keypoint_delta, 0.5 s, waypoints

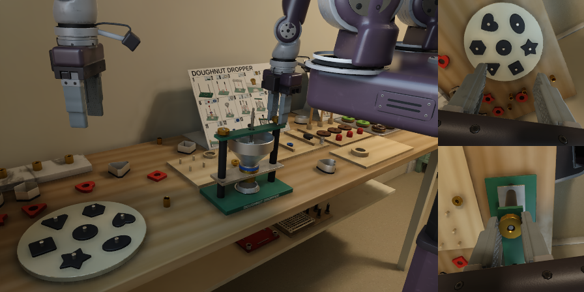R 167 270 867, 0 100 0, 64 0 -77, 28. L -233 190 587, 0 100 0, -6 0 -100, 60. Base. Camera 480, 1 38 92, 100 -3 0

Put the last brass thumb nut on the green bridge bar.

R501499501548501501452501495 L501500500 B501499501
